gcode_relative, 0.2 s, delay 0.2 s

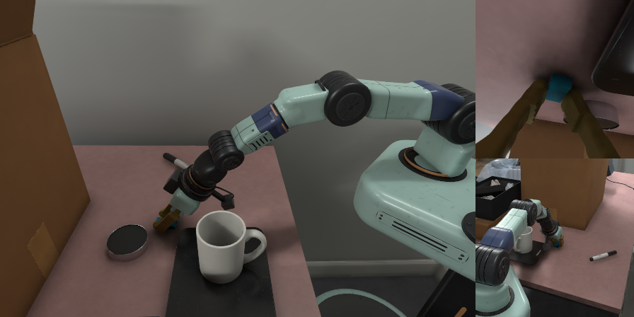R 425 379 18, 47 32 -82, -57 82 -1, 19. Camera 26 606 464, 55 -62 -55, -74 -68 3

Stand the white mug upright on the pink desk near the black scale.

G91 G1 X0.2 Y-0.3 Z0.0 A0.0 B0.0 C0.0 S35.6
